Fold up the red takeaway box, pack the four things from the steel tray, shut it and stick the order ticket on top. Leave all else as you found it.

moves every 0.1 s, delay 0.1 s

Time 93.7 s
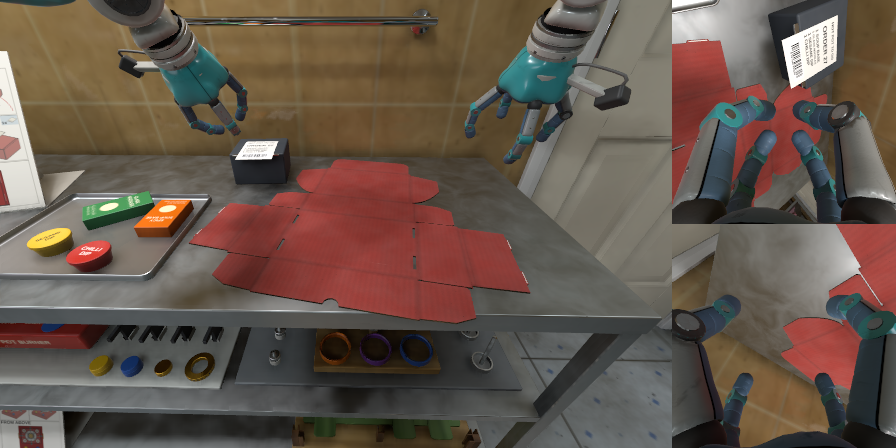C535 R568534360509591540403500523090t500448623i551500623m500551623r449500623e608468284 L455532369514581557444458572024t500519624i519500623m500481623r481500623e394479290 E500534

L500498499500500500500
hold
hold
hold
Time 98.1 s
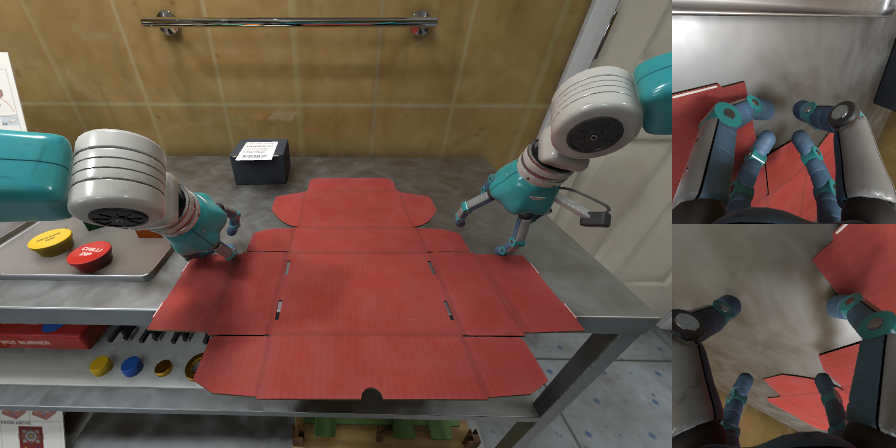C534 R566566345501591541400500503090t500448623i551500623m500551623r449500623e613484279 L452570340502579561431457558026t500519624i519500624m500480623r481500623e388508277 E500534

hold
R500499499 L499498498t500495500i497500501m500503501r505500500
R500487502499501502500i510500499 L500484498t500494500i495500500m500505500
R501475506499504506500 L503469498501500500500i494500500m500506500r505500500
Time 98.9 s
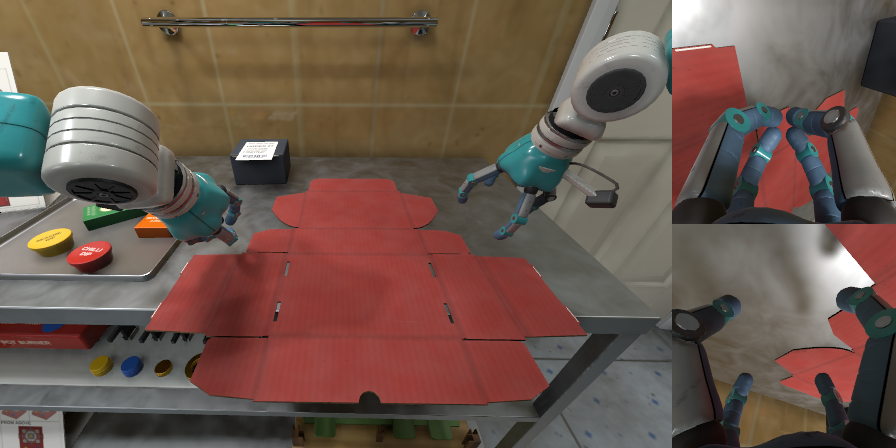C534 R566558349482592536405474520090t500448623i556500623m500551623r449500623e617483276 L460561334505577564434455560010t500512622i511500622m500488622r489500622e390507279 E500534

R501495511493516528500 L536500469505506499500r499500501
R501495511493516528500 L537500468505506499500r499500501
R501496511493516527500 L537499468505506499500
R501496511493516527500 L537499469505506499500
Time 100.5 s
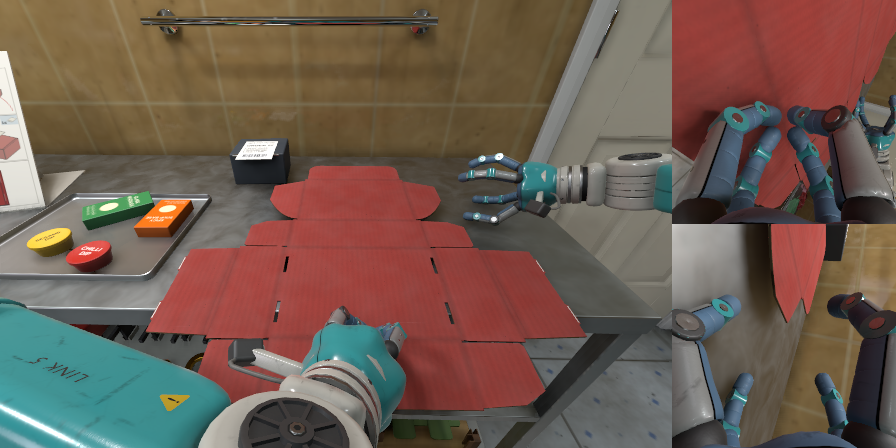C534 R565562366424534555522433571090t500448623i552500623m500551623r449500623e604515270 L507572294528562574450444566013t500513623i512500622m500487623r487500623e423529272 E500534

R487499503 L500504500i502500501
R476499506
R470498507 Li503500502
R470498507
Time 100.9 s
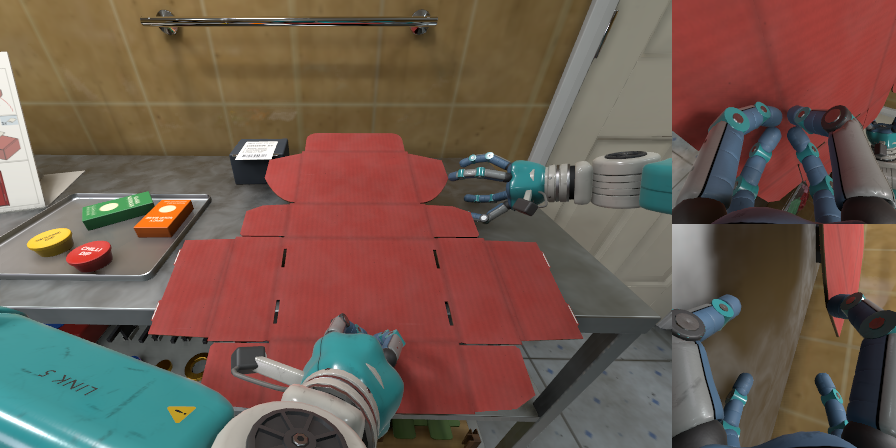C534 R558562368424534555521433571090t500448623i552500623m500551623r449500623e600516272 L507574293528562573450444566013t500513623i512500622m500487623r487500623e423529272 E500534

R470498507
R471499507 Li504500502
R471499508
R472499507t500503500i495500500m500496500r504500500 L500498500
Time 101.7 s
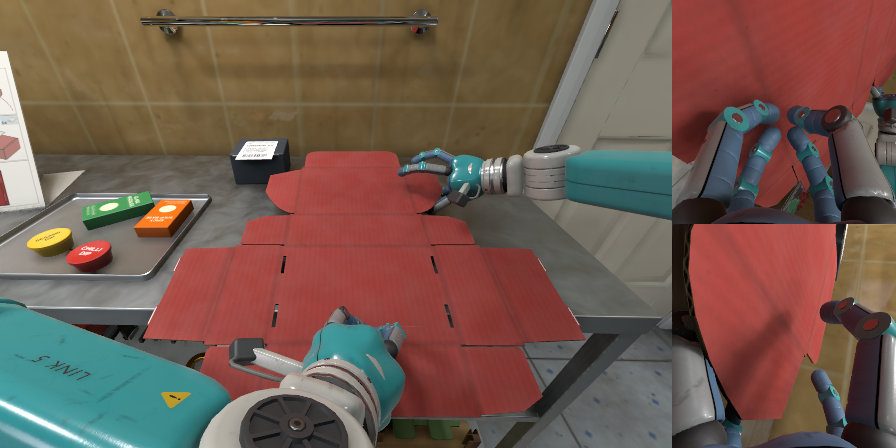C534 R539561373424534555522434571072t500458623i542500623m500542623r458500623e590515277 L507569294528562573450444566013t500513623i515500624m500487623r487500623e422527274 E500534

R500495496t500505499i491500498m500489498r509500498 L500488528i498500499
R500495496t500517496i479500493m500470492r521500493 L500492540
R501495497500500501500t500530491i469500486m500457484r531500485 L500495539
R500495497501500501500t500526491i471500486m500465484r530500485 L500497530
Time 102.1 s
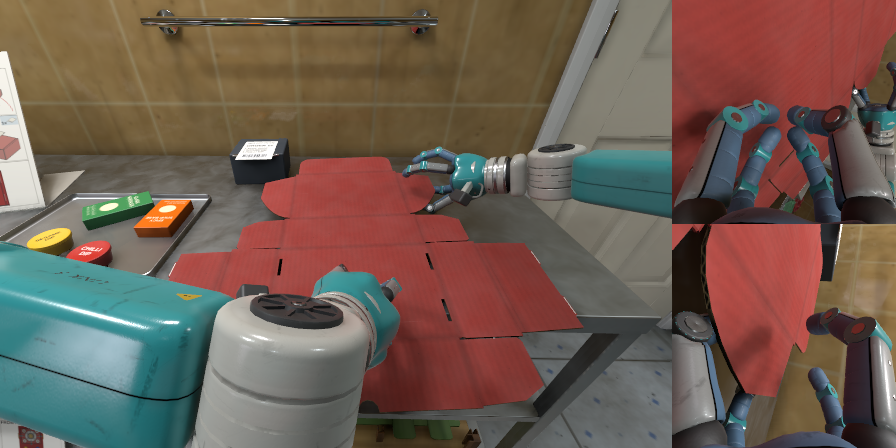C535 R539560372424533556523433571047t500467621i525500620m500528620r475500620e593516275 L507565308528562573450444566013t500513623i514500623m500487623r487500623e421521279 E500534

R499495496501500501500t500519493i478500489m500476489r522500489 L500506517
R500495496t500486507i522500511m500522511r476500511 L500515505
Rt500480509i529500513m500528512r470500512 L500515499
Rt500479507i530500510m500533510r467500509 L500511498
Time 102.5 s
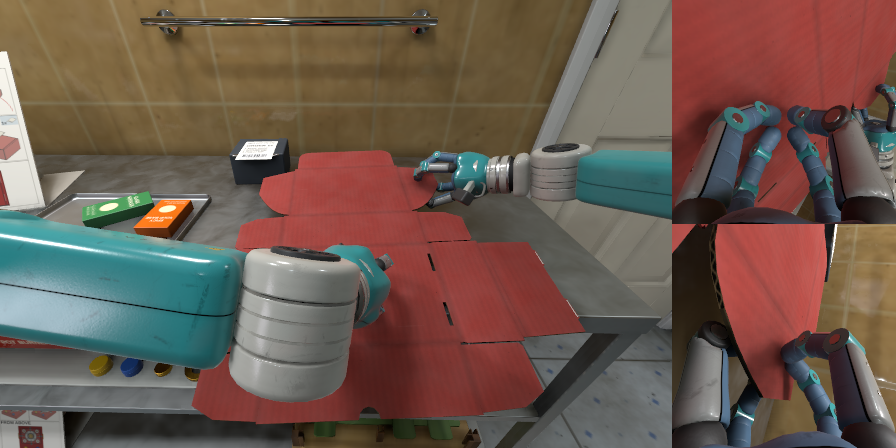C534 R539558371423531556524433570025t500478620i514500617m500516618r482500619e595516274 L508569315528562574450444566012t500513623i510500622m500488622r487500623e422522279 E500534

Rt500486503i513500503m500514503r489500502 L499511499i504500502
Ri502500500m500500499r502500499 L499512499i506500503m500496502
Rm500494499r507500499 L499511499i507500503m500495503
Rt500501500r505500499 L499511499i509500504m500494503
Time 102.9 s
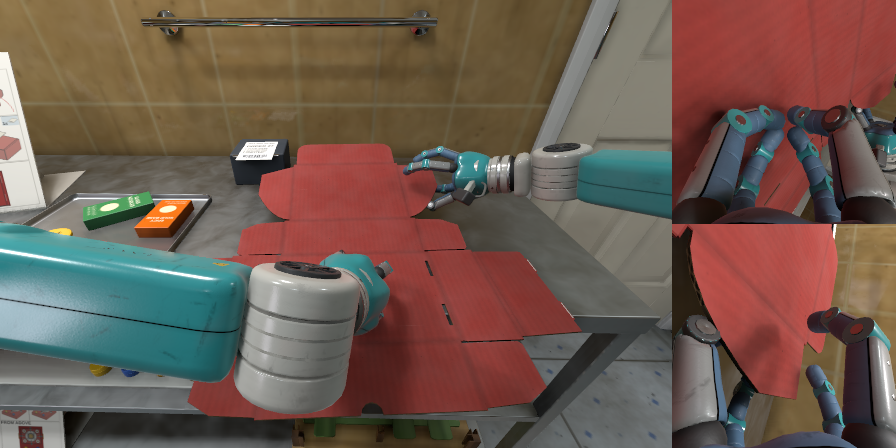C534 R539558371423531556524432570062t500460625i533500623m500536624r464500624e595516275 L508570315528561574450444566009t500513623i508500621m500491621r487500623e422522279 E500534

Rt500503500r503500499 Li510500504m500493504
Rt500505499 Li511500504m500492504
R500499500501499500500t500505499 Li512500505m500491504
R501503501508496496500t500505499 Li513500505m500490504
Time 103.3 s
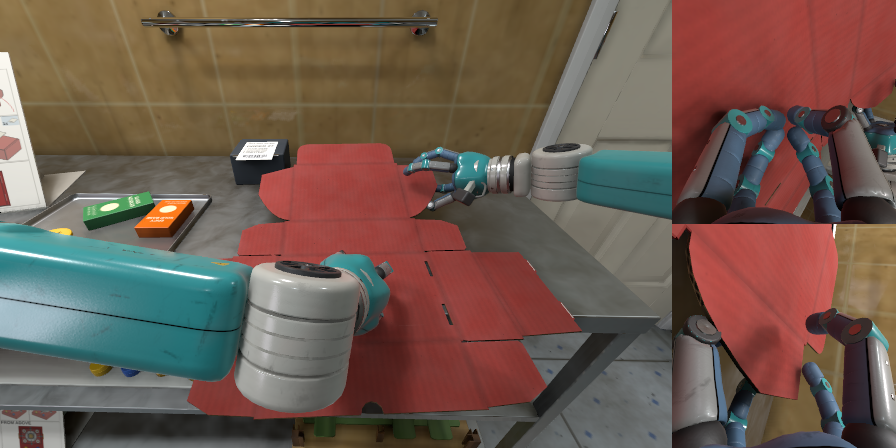C534 R539558371423531556523432570056t500463624i532500623m500533624r468500623e594517275 L508570315529561574450444566009t500513623i508500621m500491621r487500623e422522279 E500534

R502507500514493493500t500505499 Li514500505m500489505
R503503498517492493500 Li515500505m500488505
R502496495517492494500t500504499 Li516500505m500488505
R502490493518491495500 Lm500487505
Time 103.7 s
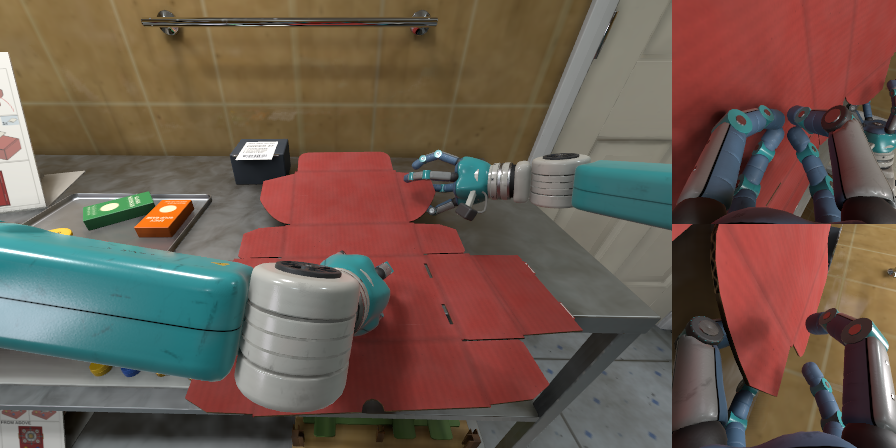C534 R539560370420526554510417555052t500467624i532500623m500532624r468500623e591519274 L508570315529562573450444566009t500513623i509500622m500491622r487500623e422522279 E500534

R502486491519490495500t500504499 Li517500505m500486505
R501483490520490495500 Li518500505
R501483489520490495500t500503499 Li519500506m500485505
R500484488520489495500 Li520500506m500484505
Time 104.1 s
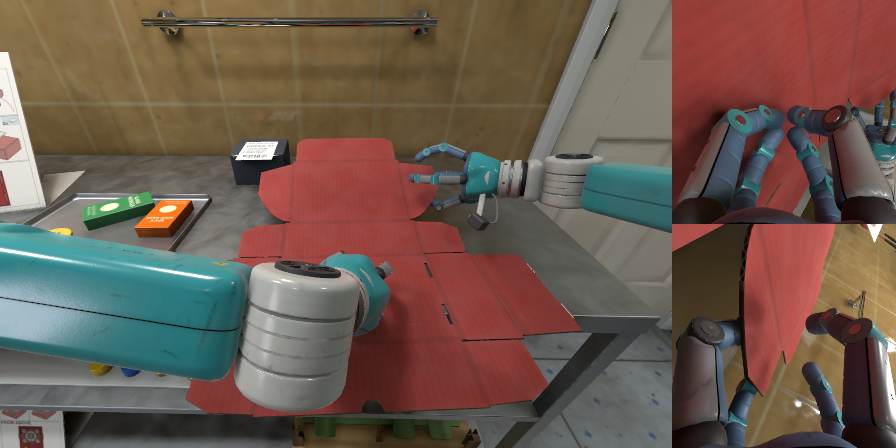C534 R540554366414518548496404529050t500469623i532500623m500532624r467500623e593520272 L508570315529561573450444566009t500513623i509500622m500491622r487500623e422522279 E500534

R500484487519488495500 Lm500483505
R501485486519488495500r502500500e509497499 Li521500506m500482505
R501486484519488495500 L498511498i522500506
R501487483519488494500t500499500r503500500 Li523500506m500481505
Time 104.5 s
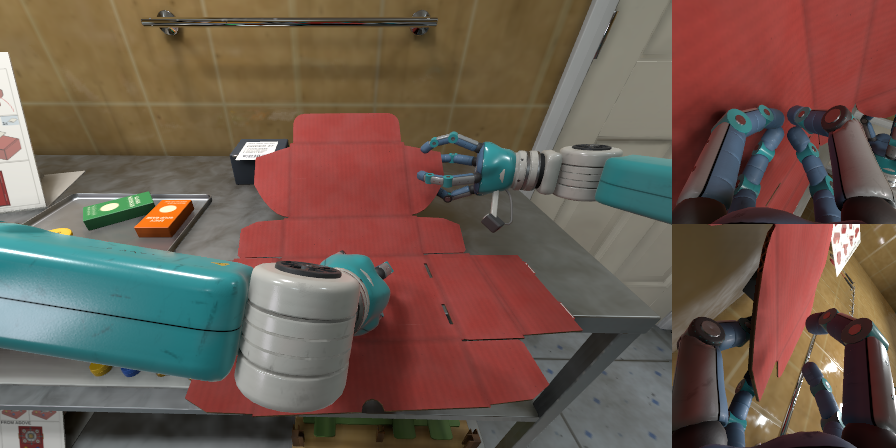C534 R540547359408513537486401498049t500470623i532500623m500532624r466500623e597520271 L508570315529561574450444566009t500513623i509500622m500491622r487500623e422522279 E500534

R501487483518487494500t500498501 Lm500480505
R501487484518487494500r505500500 Li524500506
R501486484519488494500r505500499 Li525500506m500479505
R501488480519488492500r505500499 Lm500479506
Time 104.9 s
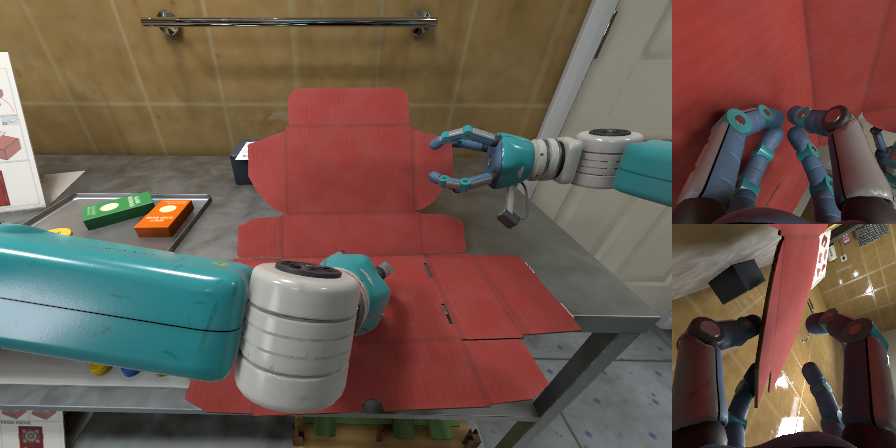C534 R540542352404513523480408468051t500469623i532500623m500532624r467500624e601519269 L508570315529561574450444566010t500513623i510500622m500490622r487500623e422522279 E500534

R501491476518488490500 Li526500506m500478506
R501493474517489490500e521495490 Li526500506m500478506
R501493474517489490500 Li527500506m500477506
R502493474518490490500r503500499
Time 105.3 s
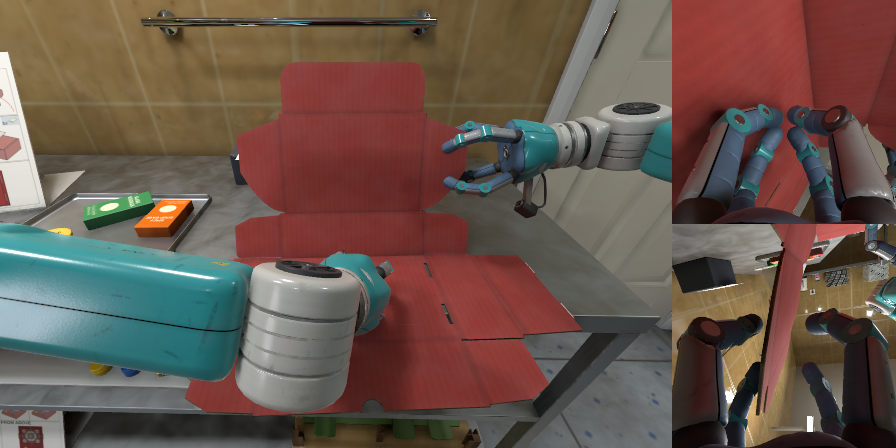C534 R541538341403523511475424441051t500468623i532500623m500532624r468500623e609517265 L508570315529561574450444566011t500513623i510500622m500489622r487500623e422522279 E500534

R501495472518492491500 Li528500506m500477506
R501499468520495492500 Lm500476506
R500504464521497493500r501500500 L497512498i529500506
R500507462521499493500e523505463 Lm500476506
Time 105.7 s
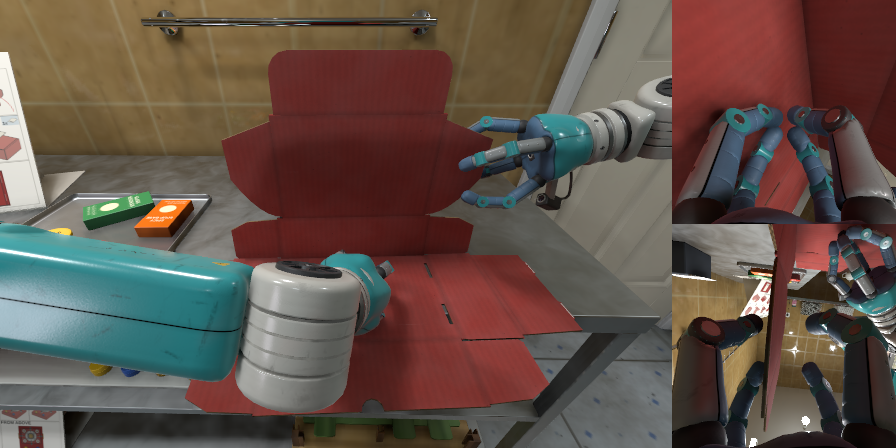C534 R541537328407534510473448419051t500468623i532500623m500532624r470500623e619518254 L508570315529561574450444566011t500513623i511500622m500489622r487500623e422522279 E500534

R500509462521500494500e522504461 Lm500475506
R499514463522501495500r501500500e516507458 Li530500506
R499519465522503496500
R499524467522505497500r499500500 Lm500474506
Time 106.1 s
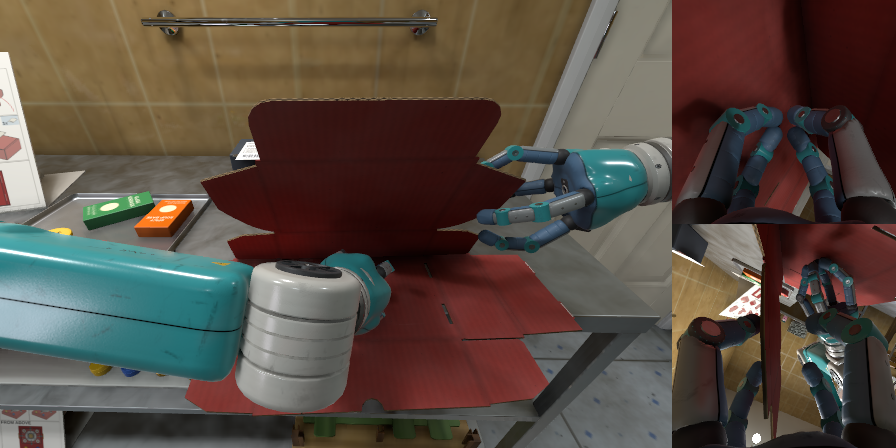C534 R541543311410538523468480407051t500468624i532500623m500532624r470500623e626521235 L508570315529561574450444566012t500513623i511500623m500488623r487500623e422522279 E500534

R499523474519506497500 Li530500505
R499503500503503500500t500501499 Li531500505
R499481527487499503500 Lm500474506
R500473537481498504500 L496513498
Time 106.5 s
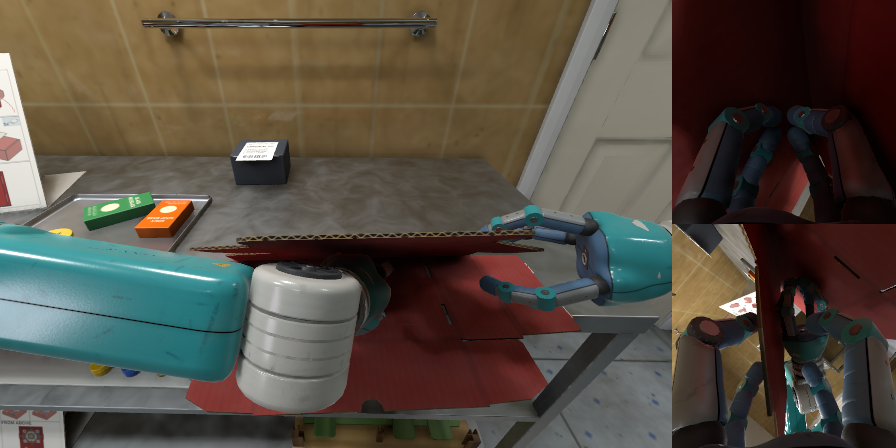C534 R540548307413535533463495407051t500468623i532500623m500532624r469500623e625523231 L508570315529561574450444566012t500513623i512500622m500488623r487500623e422522279 E500534

R500476534480499503500
R502483533481502502500 Li531500506m500474506
R504489536481505501500e494485536
R505492538480507500500
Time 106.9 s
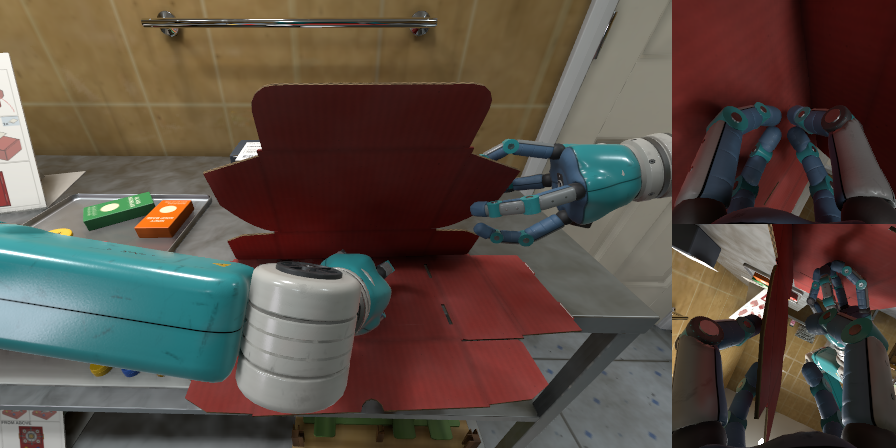C534 R541539322411539523463466414050t500469623i532500623m500532624r468500623e623517248 L508570315529561574450444566012t500513623i512500622m500487623r487500623e422522279 E500534

R509493537481507499500t500503501i496500500m500495500r504500501
R518496530486506497500t500511501i488500500m500487500r511500501
R529500523491505494500t500512500i488500500m500487499r512500500
R537502520493505492500r510500499
